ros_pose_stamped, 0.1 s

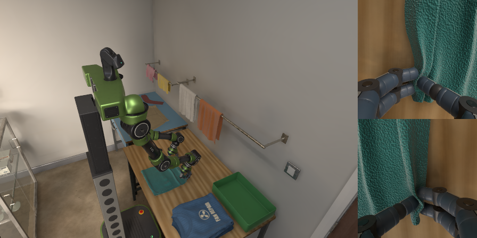R 479 -105 29, 4 9 -100, 100 0 4, 0, tips 0 -7 141, 12 8 143, -12 8 143. L 480 108 29, 4 -9 -100, -100 -1 -4, 0, tips 0 8 142, 12 -7 144, -12 -9 144. Base. Camera -160 -1107 1349, 41 73 -54, 88 -48 3
right_pose: {position: {x: 0.4790, y: -0.1046, z: 0.0294}, orientation: {x: -0.705, y: -0.707, z: -0.044, w: 0.018}}
right_gripper: {position: 0.0000}
right_thumb: {thumb_x: 0.0000, thumb_y: -0.0067, thumb_z: 0.1405}
right_index: {index_x: 0.0115, index_y: 0.0077, index_z: 0.1431}
right_middle: {middle_x: -0.0115, middle_y: 0.0078, middle_z: 0.1432}
left_pose: {position: {x: 0.4798, y: 0.1084, z: 0.0295}, orientation: {x: 0.708, y: -0.704, z: 0.046, w: 0.019}}
left_gripper: {position: 0.0000}
left_thumb: {thumb_x: 0.0000, thumb_y: 0.0083, thumb_z: 0.1415}
left_index: {index_x: 0.0115, index_y: -0.0075, index_z: 0.1435}
left_middle: {middle_x: -0.0115, middle_y: -0.0091, middle_z: 0.1440}
base: {forward: 0.0000, left: 0.0000, turn_left: 0.000}

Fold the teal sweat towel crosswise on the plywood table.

right_pose: {position: {x: 0.4755, y: -0.1053, z: 0.0548}, orientation: {x: -0.700, y: -0.711, z: -0.069, w: -0.009}}
right_thumb: {thumb_x: 0.0000, thumb_y: 0.0143, thumb_z: 0.1267}
right_index: {index_x: 0.0115, index_y: -0.0113, index_z: 0.1340}
right_middle: {middle_x: -0.0115, middle_y: -0.0111, middle_z: 0.1341}
left_pose: {position: {x: 0.4738, y: 0.1090, z: 0.0549}, orientation: {x: 0.706, y: -0.705, z: 0.069, w: -0.008}}
left_thumb: {thumb_x: 0.0000, thumb_y: -0.0156, thumb_z: 0.1272}
left_index: {index_x: 0.0115, index_y: 0.0115, index_z: 0.1335}
left_middle: {middle_x: -0.0115, middle_y: 0.0109, middle_z: 0.1342}
base: {forward: 0.0001, left: 0.0000, turn_left: 0.000}
